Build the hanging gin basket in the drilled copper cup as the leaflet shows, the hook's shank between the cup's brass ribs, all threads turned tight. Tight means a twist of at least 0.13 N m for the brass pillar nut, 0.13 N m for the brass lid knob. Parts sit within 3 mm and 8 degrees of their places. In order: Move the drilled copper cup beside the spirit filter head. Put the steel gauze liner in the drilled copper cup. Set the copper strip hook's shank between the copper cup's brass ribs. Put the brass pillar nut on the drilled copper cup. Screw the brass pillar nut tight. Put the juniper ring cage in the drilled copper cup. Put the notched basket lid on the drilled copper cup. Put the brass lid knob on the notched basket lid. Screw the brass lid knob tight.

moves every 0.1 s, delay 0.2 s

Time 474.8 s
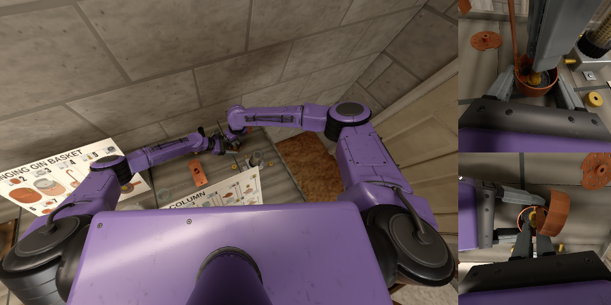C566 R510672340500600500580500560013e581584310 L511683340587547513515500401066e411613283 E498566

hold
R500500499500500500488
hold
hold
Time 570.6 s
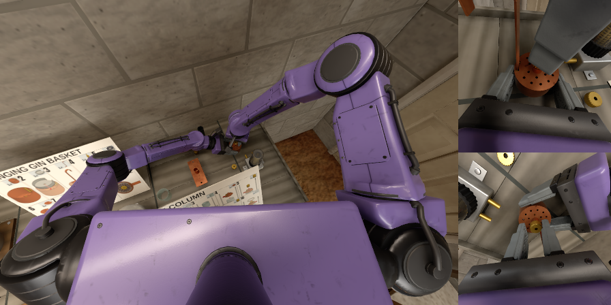C566 R510667339497599516401495516027e556544310 L510682340585552513515500401066e410609286 E498566

R500500500502424488500
R500500500502423488500
R500500500502423488500e515514503
R501500500502423488500
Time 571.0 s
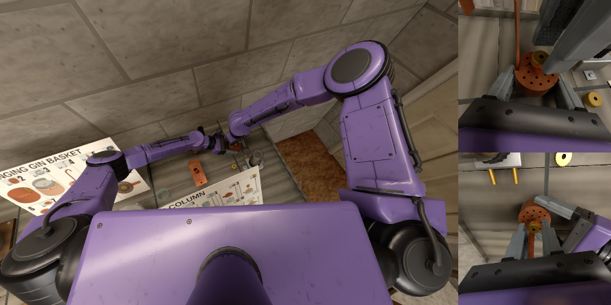C566 R510667339497599516420507440027e563549312 L510682340585552513515500401066e410610285 E498566

R500500500502424488500e514513502
R501500500502424488500
R500500500502424488500e511510501
R500500500502423488500e510511501
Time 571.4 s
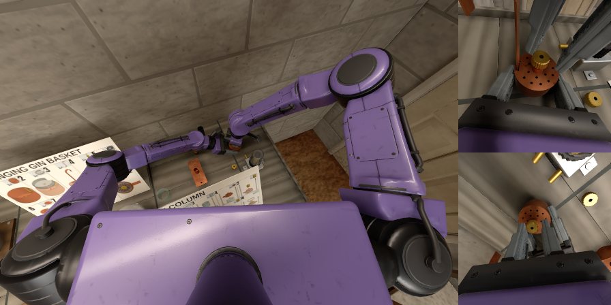C566 R510667339497599515490515402027e568552312 L510682340585552513515500401066e410609285 E498566

R499500500502423488500
R500500500502423488500e508511501
R500500500502424488500
R501500500502424488500e509508500
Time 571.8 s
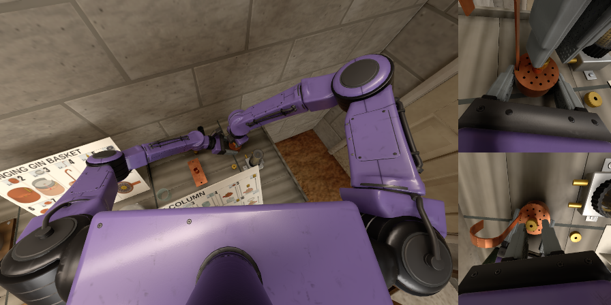C566 R510667339497599515565513425027e571556313 L510682340585552513515500401066e410609286 E498566

R500500500502423488500
R500499501502423488500e508509500
R500500500502423488500
R500500500502423488500e507510500
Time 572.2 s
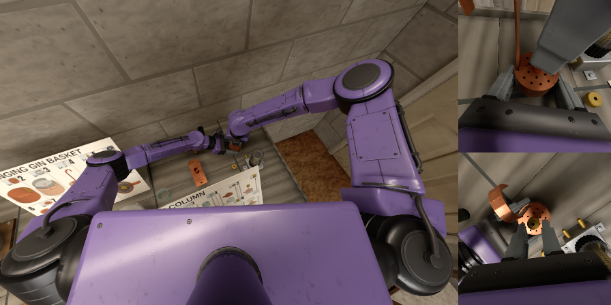C566 R510667339498599515600503496027e573558313 L510682340585552513515500401066e410609286 E498566

R500500500502423488500
R500500500502423488500e508507499
R500501501502432490500
R500503503501447492500
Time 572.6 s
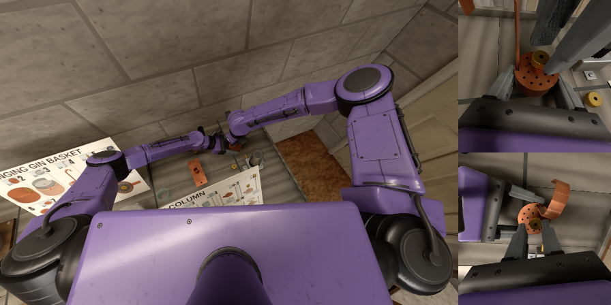C566 R510667339498599515572491569027e575561313 L510682340585552513515500401066e410609286 E498566

R500506505501466495500
R500509505500482497500
R499509503
R499507501
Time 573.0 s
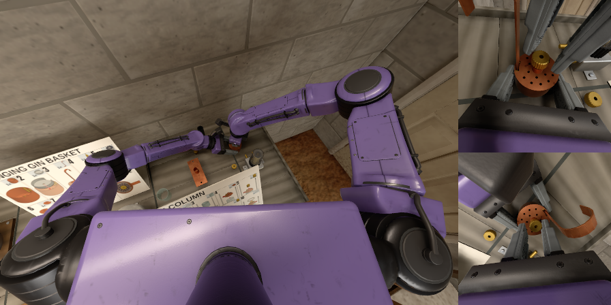C566 R510667340498599516523485596027e576562313 L510681340585552513515500401066e410609286 E498566

hold
hold
hold
hold
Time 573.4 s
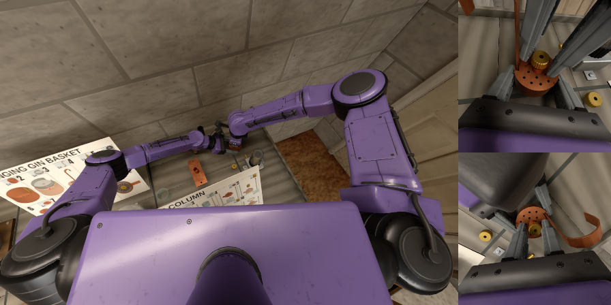C566 R510670340498599515519485597027e575564313 L510681340585552513515500401066e410609286 E498566

R501500500500500500492
hold
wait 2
R500500499500512502500e501500500
R500500499500532505500
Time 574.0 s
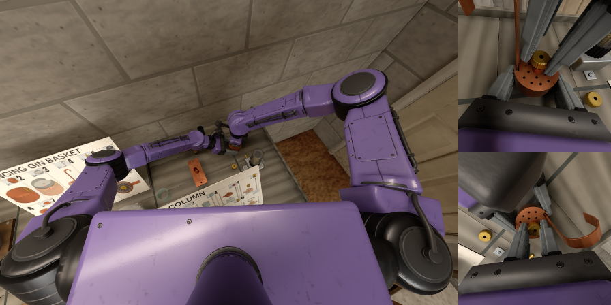C566 R510670340498599515519485597022e575564313 L511681340585552513515500401066e410609286 E498566

R500500500499553508500e499497500
R500500500499566510500
R500500500498572511500e498496500
R500500499498574512500
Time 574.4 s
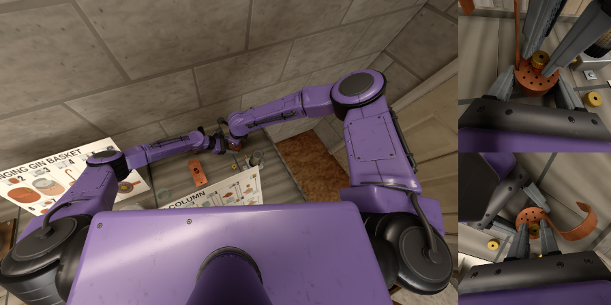C566 R510670340498599516558489581022e574564313 L510682340585552513515500401066e410609286 E498566

R500500500498575512500e497495500
R500500500498575512500
R500500500498575511500e495494500
R500500500499574511500
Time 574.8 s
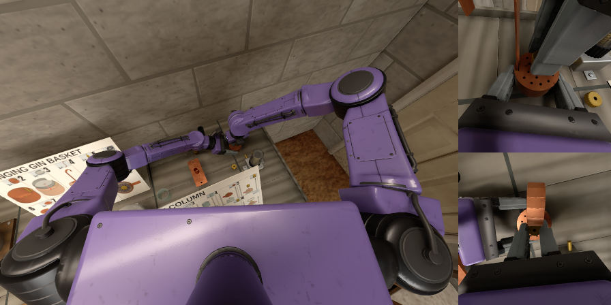C566 R510670340497599515596499526021e574562313 L510682340585552513515500401066e410609286 E498566

R500499500499575512500e494492500
R500499500499575512500
R500500500498575512500e495494500
R500500500498574512500
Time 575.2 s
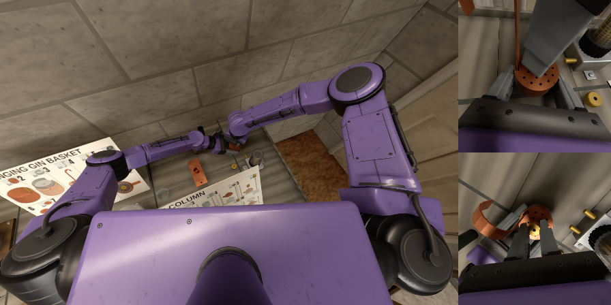C566 R510670340498599516586510451022e571560313 L511681340585552513515500401066e410609286 E498566

R500500500498574512500e493494500
R500500500499574512500
R500500500499575512500e492491499
R501500500498575512500
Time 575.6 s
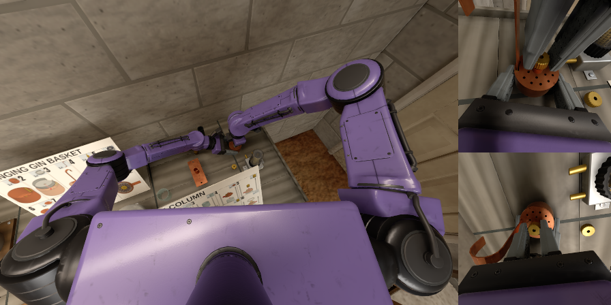C566 R510670340498599516525516404022e569558313 L510682340585552513515500401066e411609286 E498566

R500500499498575512500e491492499
R501500499498575512500
R500500499498574512500e488489498
R500500499498574512500
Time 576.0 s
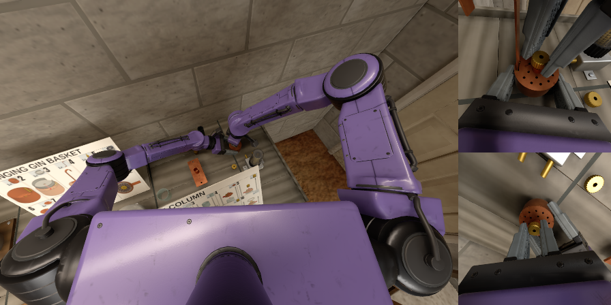C566 R510670340498599516448512415022e567555313 L511682340585552513515500401066e410609286 E498566

R500500499498574512500e485490498
R500500499498575512500
R500500499498575512500e483487496
R500499500498575512500
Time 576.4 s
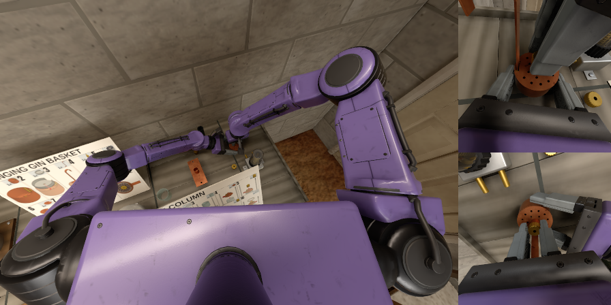C566 R510670340497599516403501477021e562552312 L510682340585552513515500401066e410609286 E498566

R500499500498575512500e480488495
R500499500498574512500
R500499500498574512500e477488493
R500499500498574512500
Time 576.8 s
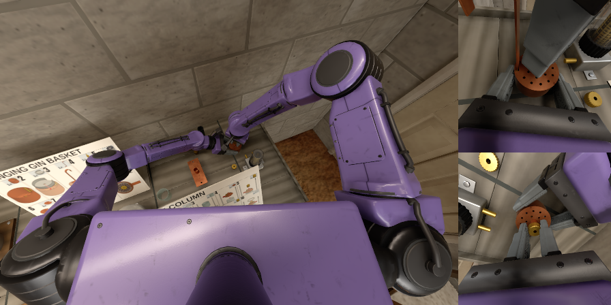C566 R510670340498599515415490552022e556548311 L511682340585552513515500401066e410609286 E498566

R500499500499563510500e469487489
R501499500500542506500
R501499500500522503500
hold
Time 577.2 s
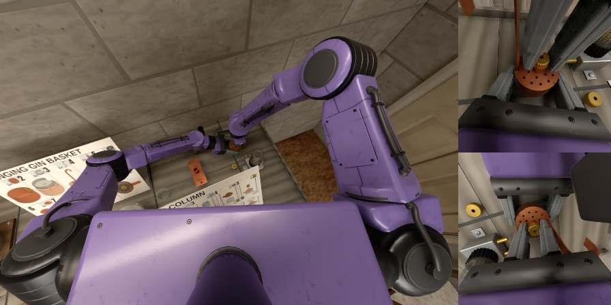C566 R510670340497599515474485595022e549544309 L511682340585552513515500401066e410609286 E498566

hold
hold
hold
R500500500501499500505
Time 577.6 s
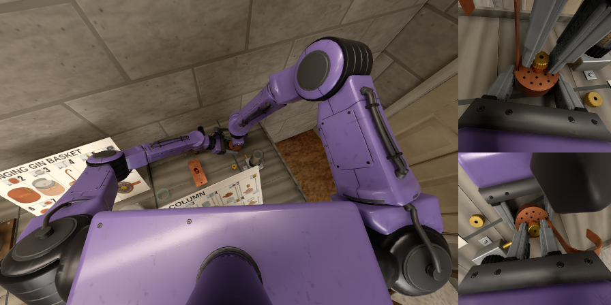C566 R510670340497599515487485598022e545543307 L511682340585552513515500401066e410609286 E498566

hold
R500500500
hold
R500497499
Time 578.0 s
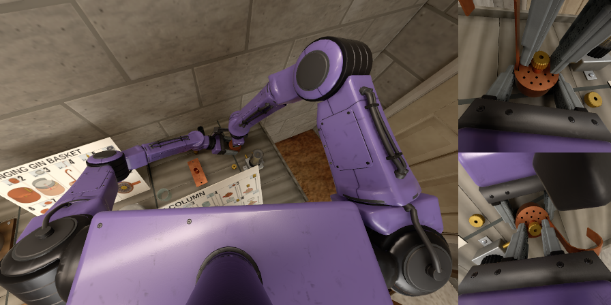C566 R510670340497599516487484598027e545543307 L510682340585552513515500401066e410610286 E498566

R500492499
R500490497500496499500
R501490496500490498500
R501494495500475496500
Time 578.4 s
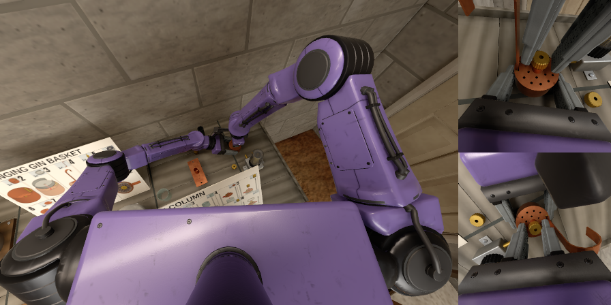C566 R510669340497599516486484598027e545542307 L510682340585552513515500401066e410610285 E498566

R501497496501456493500
R500499498501438490500e526509509
R500500499502428488500
R500500500502424488500e533516511
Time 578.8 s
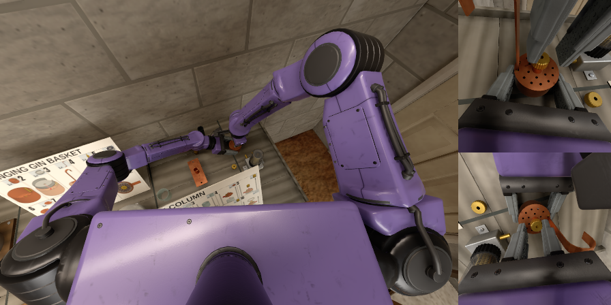C566 R510667339497599516459484590027e547540307 L510682340585552513515500401066e410610286 E498566

R500499500502423488500
R500500500502422487500e528516508
R500500500502422487500
R500500500502421487500e522515505
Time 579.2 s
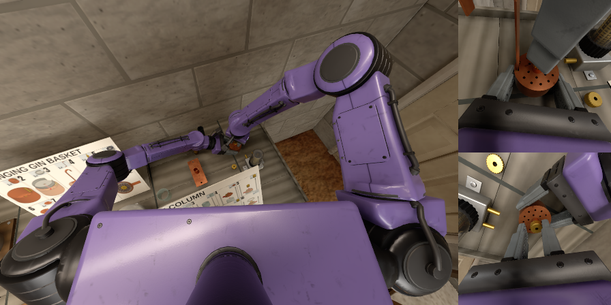C566 R510667339497599516406492533027e556544310 L510682340585552513515500401066e410609285 E498566

R500500500502422487500
R500500500502422488500e518515504
R500500500502422487500
R500500500502422487500e515514503
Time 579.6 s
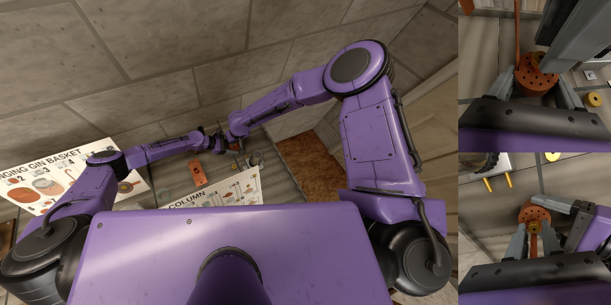C566 R510667339498599516412505453027e563548312 L510681340585552513515500401066e410609286 E498566

R500500500502421487500
R500500500502421487500e513513502
R500500500501421488500
R501500500502422488500e512511501
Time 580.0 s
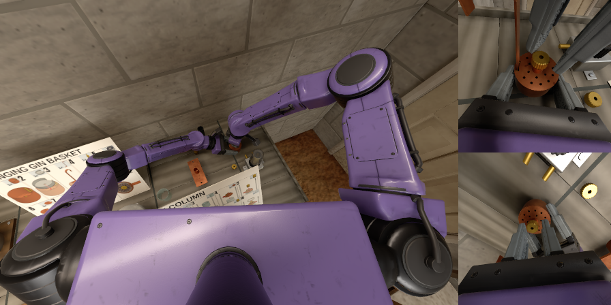C566 R510667339498599516475515404027e567552312 L510682340585552513515500401066e410609285 E498566

R500500500502422488500
R501500500502422487500e511509500
R500499500502422487500
R500500500502422487500e509509500
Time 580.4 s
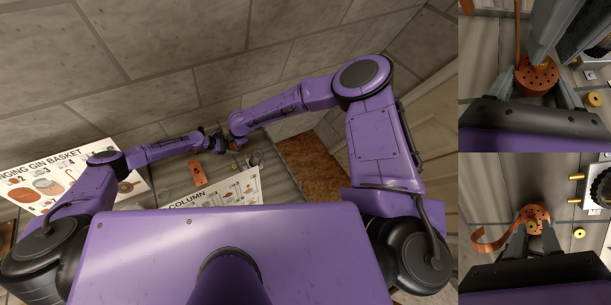C566 R510667339497599516555515418027e571556313 L510682340585552513515500401066e410610285 E498566

R500500500502421488500
R500500501502421488500e508509500
R500500500502421488500
R500501501502430489500e506509500
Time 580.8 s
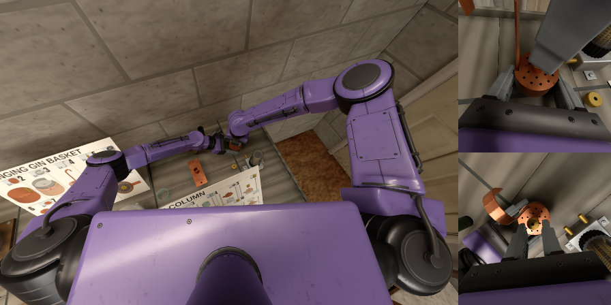C566 R510667339498599516599505486027e573558313 L510682340585552513515500401066e410609285 E498566

R499503504502446491500
R499506505501465494500
R499509505
R500509503
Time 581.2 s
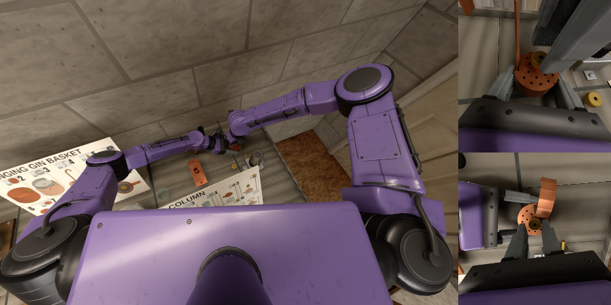C566 R510668339498599516584493553027e575560313 L510682340585552513515500401066e410609286 E498566

hold
hold
R500501500
hold
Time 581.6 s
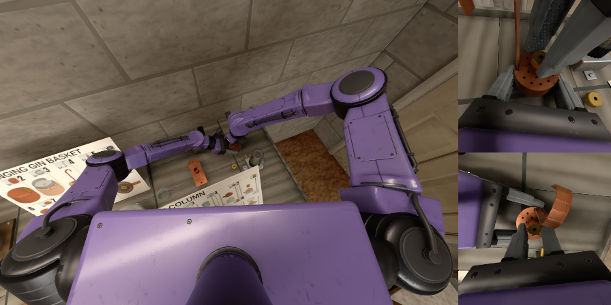C566 R510670340498599516578492562027e574563313 L510682340585552513515500401066e410609286 E498566

hold
R500500500500500500492
hold
hold
hold
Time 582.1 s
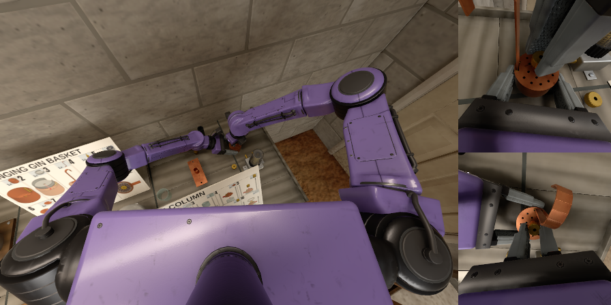C566 R510670340498599516578492562021e574563313 L510682340585552513515500401066e410609286 E498566

R500500500500511502500
R500500500499530505500e500499500
R500500500499549508500
R500500500498561510500e498496500
R500500500499566510500
R500500500498568511500e496495500
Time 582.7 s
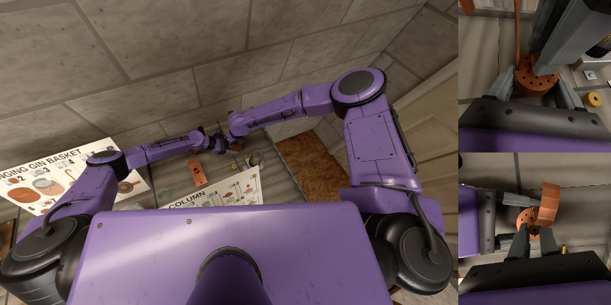C566 R510670340497599516590496543021e574563313 L510682340585552513515500401066e410610286 E498566

R500500500499569511500
R500499500498569511500e496495500
R500500500498569511500
R500500500498569511500e495495500
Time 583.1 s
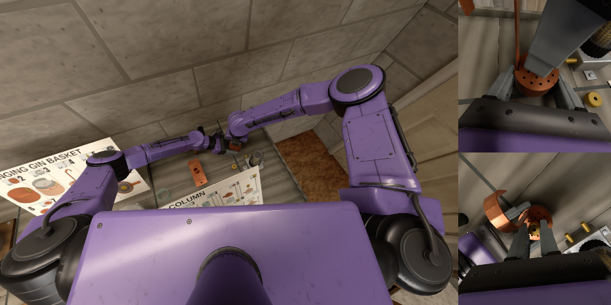C566 R510670340497599516597507475022e572561313 L510682340585552513515500401066e410609286 E498566

R500500500499569511500
R500500500499569511500e494494500
R501500500499569511500
R500500500499569511500e495492499
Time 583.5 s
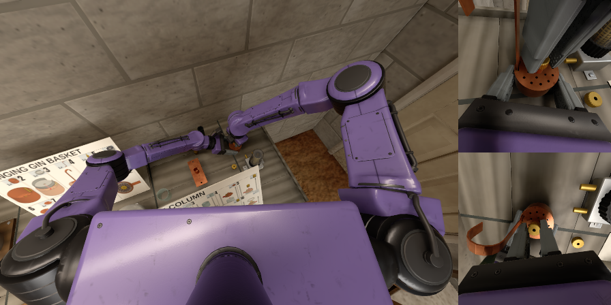C566 R510670340498599516554514417022e570559313 L510682340585552513515500401066e410609286 E498566

R501500500498569511500
R500500499498569511500
R500500499498559510500e492492499
R500500499499539506500
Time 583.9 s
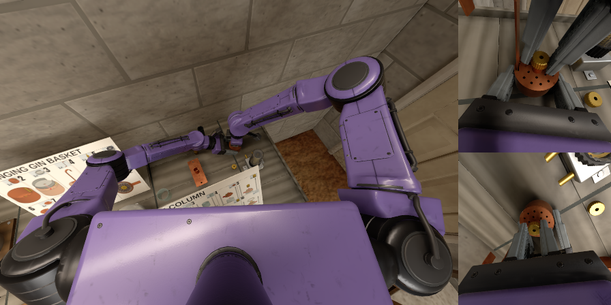C566 R510670340498599516484515402022e568557313 L510682340585552513515500401066e410609286 E498566

hold
R500500499500508501500
hold
hold
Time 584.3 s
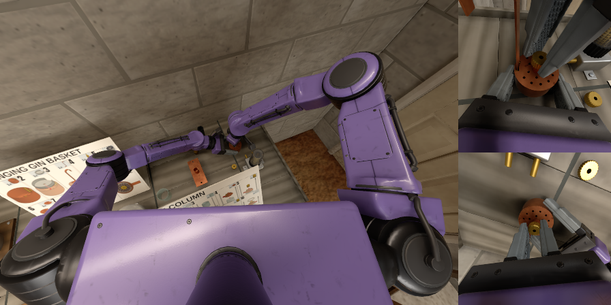C566 R510670340498599516438511422022e566554313 L510681340585552513515500401066e410609285 E498566

R500500500500500500500
R500500500500499500490
R500500500500499500490
R500500500500500500490
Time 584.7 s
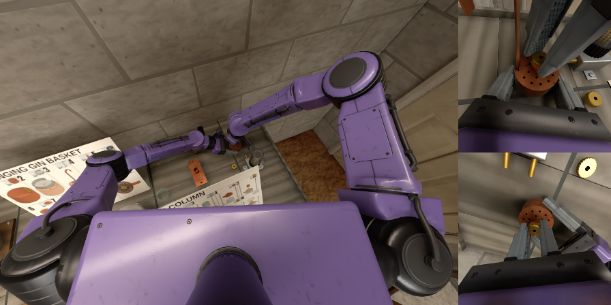C566 R510670340498599516436511424022e565554313 L510681340585552513515500401066e410609285 E498566

hold
R500500500500505501500
R500500500500514502500
R500500500500523504500e496498500
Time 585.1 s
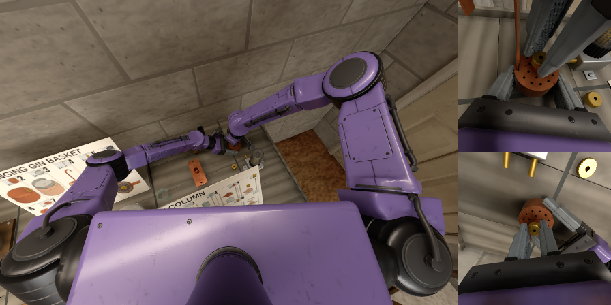C566 R510670340497599516436510424021e566554313 L510681340585552513515500401066e410609285 E498566

R500500500500529504500
R500500500499532505500
R500500500499533505500
R500500500499533506500e495496499
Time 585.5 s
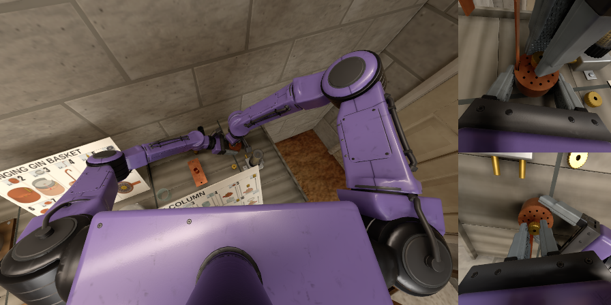C566 R510670340498599516421508440021e565554313 L510682340585552513515500401066e410610286 E498566

R500500500499533505500
R500500500500528505500
R500500500500519503500
hold
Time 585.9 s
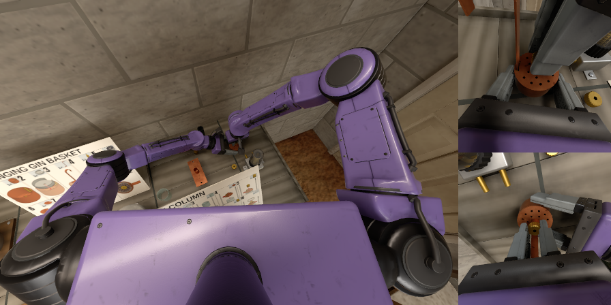C566 R510670340498599515405503470021e563552313 L510681340585552512515500401066e410609286 E498566

hold
hold
hold
R500499500500510502500e501499500
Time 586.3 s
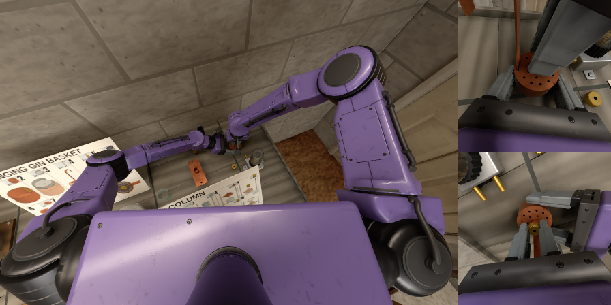C566 R510670340498599516402501481021e561551312 L510681340585552512514500401066e410609286 E498566

R500499500500519503500
R500499500499527505500
R500500500499531505500
R500500500499532505500e494497499
R500500500499530505500
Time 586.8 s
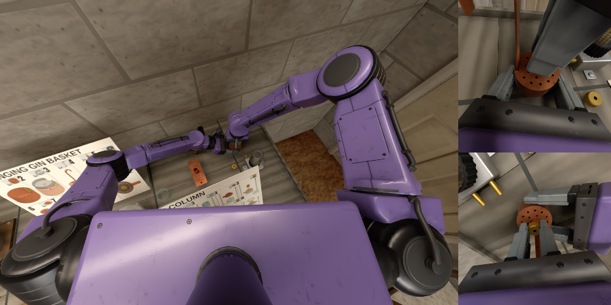C566 R510670340498599516400499494021e561551312 L510682340585552512514500401066e410609286 E498566

R500500499500522504500
R500500500500513503500
hold
hold
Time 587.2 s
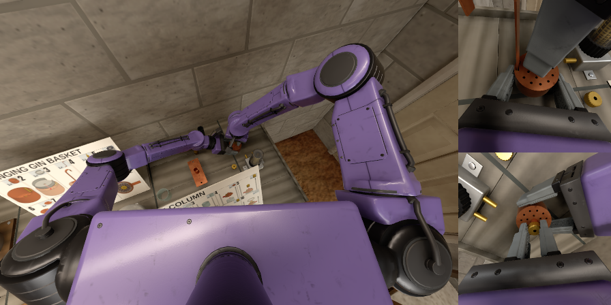C566 R510670340498599516403494525021e559550312 L511682340585552512515500401066e410609286 E498566

R500500500
hold
R500500500500501501510
R500500500500501501507
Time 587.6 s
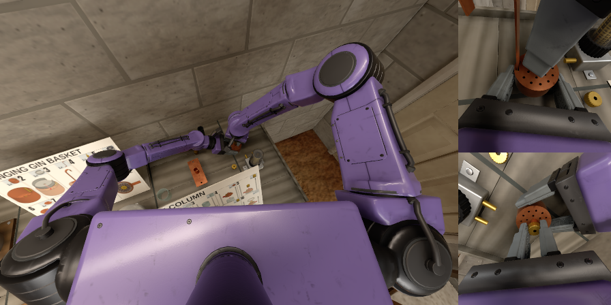C566 R510670340498599516405493530021e558549312 L511682340585552512514500401066e411609286 E498566

hold
R500499500500500500500
hold
R500496499
R500492498
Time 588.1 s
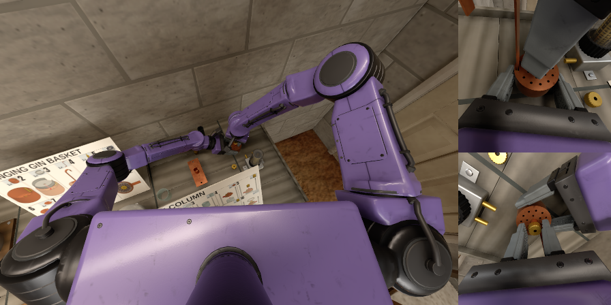C566 R510670340497599516405493531028e558549312 L510682340585552513515500401066e410610286 E498566

R501485493
R502480487
R502478483
R503480482
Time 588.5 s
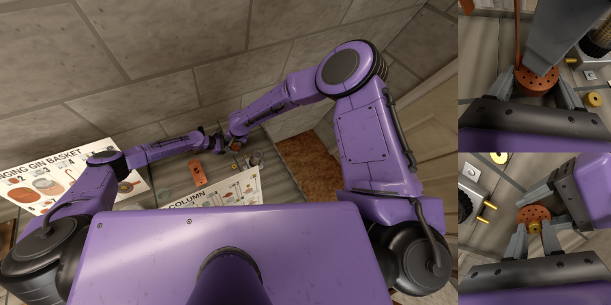C566 R510668340498599516405493530028e559548311 L510682340585552513515500401066e410610285 E498566

R502486487e505486495
hold
hold
hold
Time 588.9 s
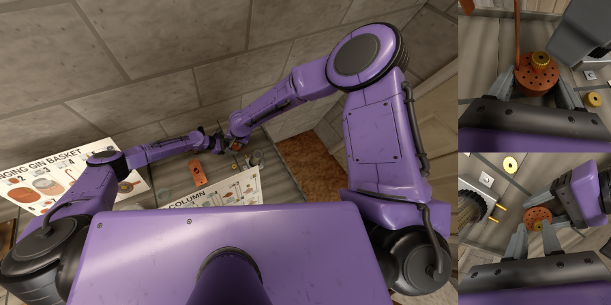C566 R511662335498599516405493530028e559540309 L511682340585552513515500401066e410610286 E498566

hold
R501494497 L500500500500500500522
R502486495
R508472489
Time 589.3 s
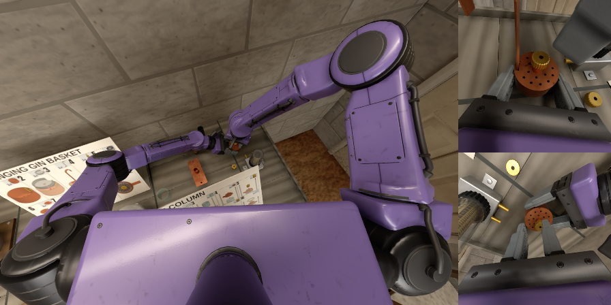C566 R511661334498599516405493530028e560540309 L510682340585552513515500401066e410609285 E498566

R514460484e523467484
R520451480
R522450479 L500499499
R520457482 L496497499
